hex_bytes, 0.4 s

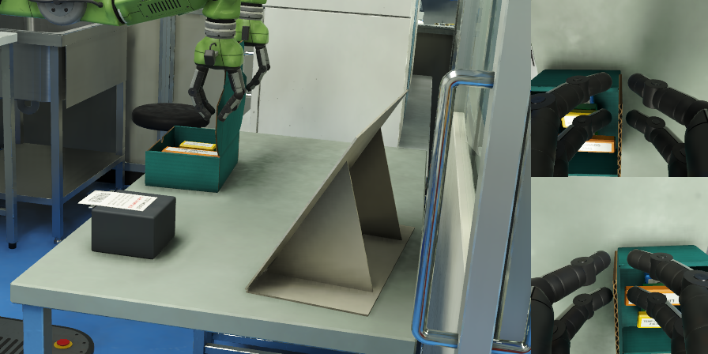R -75 361 1646, 0 100 5, -99 -1 15, 13, tips 18 -15 147, 18 15 146, -18 14 146, -18 -15 146. L -27 361 1967, -2 100 -5, 99 1 -16, 13, tips 18 14 147, 18 -14 146, -18 -14 147, -18 14 147. Base. Camera 1342, 2 29 96, 100 -6 0

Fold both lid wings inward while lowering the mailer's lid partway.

7508258208507FFCA3E408008008008008008008008008008008008007507CF81C7C77FF366E53800800800800800800800800800800800800800800800
